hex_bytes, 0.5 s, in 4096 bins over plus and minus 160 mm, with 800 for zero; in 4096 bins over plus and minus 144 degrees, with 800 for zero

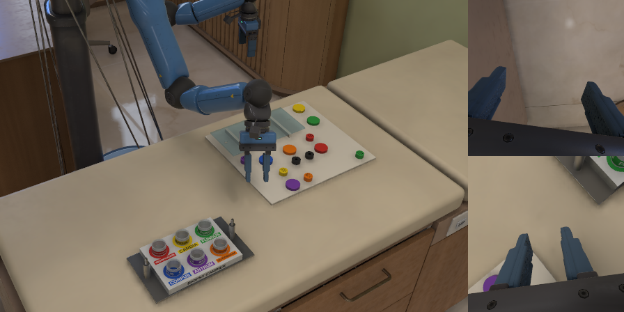R 101 1044 1186, 3 86 -50, -100 0 -6, 37. L 91 1109 2012, 0 100 0, -30 0 95, 94. Base. Camera 1925, 2 63 77, 100 -4 0

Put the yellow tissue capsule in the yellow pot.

37D3F064B80A8017F29B4800800800800800800000800800800
